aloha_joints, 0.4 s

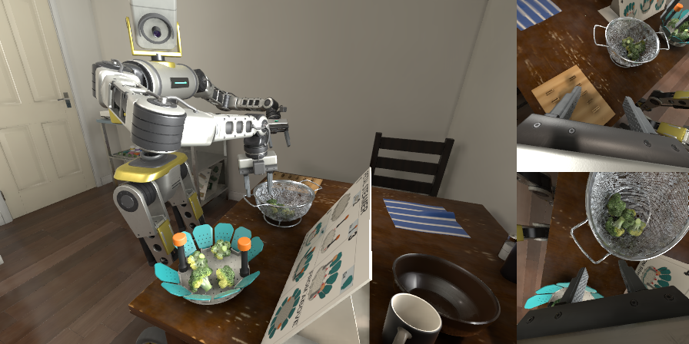R joints 75 40 -92 109 73 -78 -41, 410 -121 155, 6 7 -100, 93 36 8, 56. L joints 9 69 -15 111 94 -60 -43, 420 277 203, 31 -56 -76, -87 -49 0, 76. Torso joints 463. Base. Camera 548 -780 484, -19 91 -37, 98 21 1
[0.151, 1.203, -0.265, 1.933, 1.649, -1.055, -0.745, 0.69, 1.304, 0.692, -1.599, 1.899, 1.278, -1.368, -0.711, 0.51, 0.463, 0.000, 0.000, 0.000]

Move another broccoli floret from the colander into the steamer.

[0.150, 1.203, -0.265, 1.934, 1.649, -1.054, -0.745, 0.69, 1.339, 0.337, -1.621, 1.584, 1.253, -1.354, -1.035, 0.51, 0.464, 0.000, 0.000, 0.000]
